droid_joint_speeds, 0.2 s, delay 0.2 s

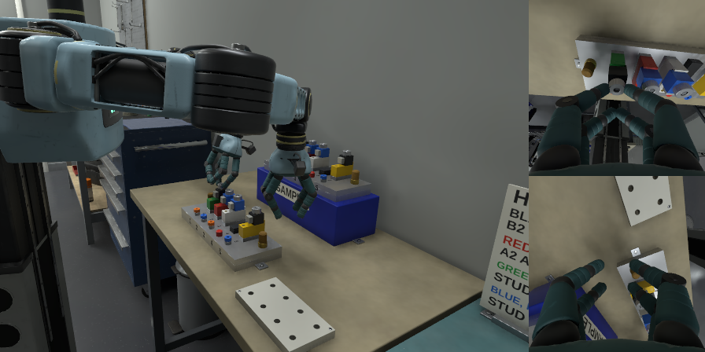R joints 87 33 -96 99 -94 83 68, 467 -99 991, 0 0 -100, -100 4 0, 32, tips 19 -24 131, 19 24 131, -19 24 131, -19 -23 131. L joints 95 55 -113 116 -73 74 -9, 339 170 969, -34 -16 -93, 43 -90 0, 16, tips 18 16 130, 19 -16 131, -19 -7 127, -19 6 128. Torso joints 780. Base. Camera 264 -788 1288, 20 93 -30, 98 -21 2

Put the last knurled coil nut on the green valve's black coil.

[0.00, 0.00, 0.00, 0.00, 0.00, 0.00, 0.00, 0.71, 0.000, 0.000, 0.000, 0.000, 0.000, 0.000, 0.000, 0.000, 0.000, 0.000, 0.000, 0.000, 0.02, -0.38, -0.03, 0.09, -0.49, 0.41, -1.67, 0.99, 0.000, 0.000, 0.000, 0.000, 0.000, 0.000, 0.000, 0.000, 0.000, 0.000, 0.000, 0.000, 0.003, 0.000, 0.000, 0.00]
